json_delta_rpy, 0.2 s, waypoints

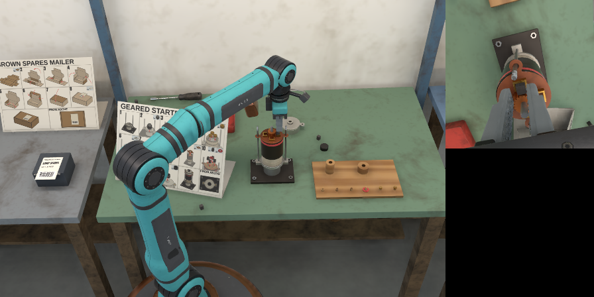R 272 -469 230, 0 0 -100, -93 36 0, 18. Base. Camera -961 81 1391, 71 -20 -68, -33 -94 -7

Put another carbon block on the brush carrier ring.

{"arm": {"position": {"x": 6.6, "y": -14.0, "z": 29.8}, "rotation": {"roll": -0.1, "pitch": -0.2, "yaw": -2.5}}, "base": {"forward": 0.1, "left": 0.1, "turn_left": 0.0}}
